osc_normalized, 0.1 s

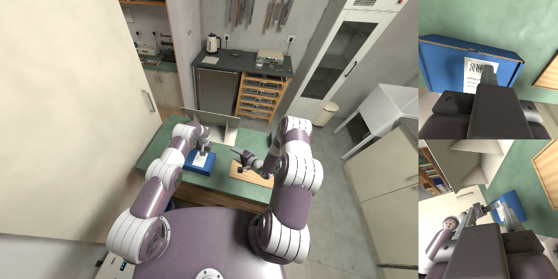R 487 -154 1064, 71 56 -43, -33 -27 -90, 60. L 557 31 956, 0 0 -100, -27 -96 0, 0. Base. Head 0 52. Camera 19 -3 1794, 62 0 -79, 0 -100 0

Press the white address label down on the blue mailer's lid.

[0.001, 0.003, 0.000, 0.000, 0.000, 0.000, -0.28, 0.004, 0.004, 0.006, 0.005, 0.001, 0.000, 1.00, 0.000, 0.000, 0.000, 0.000, 0.000]
